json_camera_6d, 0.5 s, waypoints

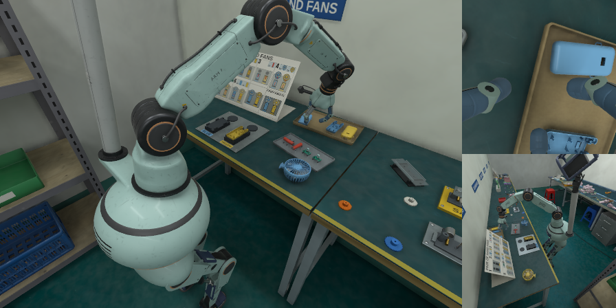R 351 -160 990, -5 53 85, 81 -48 35, 58, tips 0 -37 147, 32 18 146, -32 18 146. Base. Camera 572, 0 -78 -63
{"arm": {"position": [0.351, -0.160, 0.990], "rotation": [-0.589, -0.701, 0.402, 0.806, -0.477, 0.350], "gripper": 0.058, "thumb": [0.000, -0.037, 0.147], "index": [0.032, 0.018, 0.146], "middle": [-0.032, 0.018, 0.146]}, "base": [0.000, 0.000, 0.000]}

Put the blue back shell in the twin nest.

{"arm": {"position": [0.463, -0.166, 1.016], "rotation": [0.021, -0.815, 0.579, 0.987, -0.077, -0.144], "gripper": 0.058, "thumb": [0.000, -0.037, 0.147], "index": [0.032, 0.019, 0.147], "middle": [-0.032, 0.018, 0.146]}, "base": [0.000, 0.000, 0.000]}
